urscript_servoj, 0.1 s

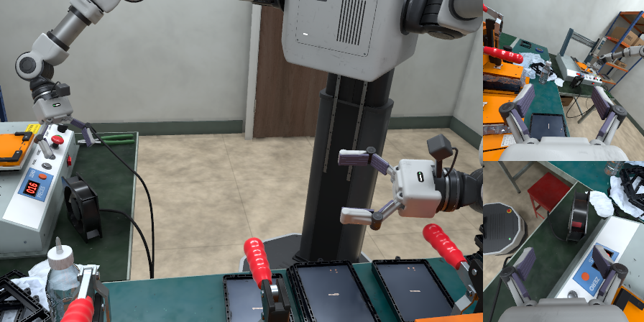R joints 98 28 51 38 -66 45, 653 -393 152, 11 64 -76, 99 -12 5, 96. L joints 114 30 84 83 -76 49, 663 281 329, 47 -88 -7, -81 -47 35, 96. Torso joints 738. Camera 1238 492 681, -73 -49 -48, -58 81 5
servoj([1.7138, 0.4970, 0.8961, 0.6714, -1.1433, 0.7869]) # right
rq_move(0) # right
servoj([1.9945, 0.5323, 1.4614, 1.4423, -1.3213, 0.8531]) # left
rq_move(0) # left
set_torso([0.738])

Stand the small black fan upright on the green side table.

servoj([1.6411, 0.4769, 0.7852, 0.7751, -1.1689, 0.9048]) # right
servoj([1.9945, 0.5325, 1.4615, 1.4416, -1.3224, 0.8529]) # left
